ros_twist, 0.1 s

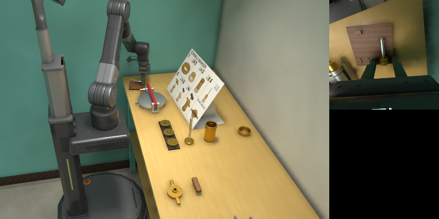R 339 397 27, 0 0 -100, 22 97 0, 40. Base. Camera -15 -1441 1153, 21 78 -58, 97 -24 4

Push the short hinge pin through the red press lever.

twist: {linear: {x: 0.000, y: 0.000, z: 0.000}, angular: {x: 0.03, y: 0.03, z: 0.00}}
gripper: {position: 0.040}
cmd_vel: {linear: {x: 0.000, y: 0.000}, angular: {z: 0.00}}
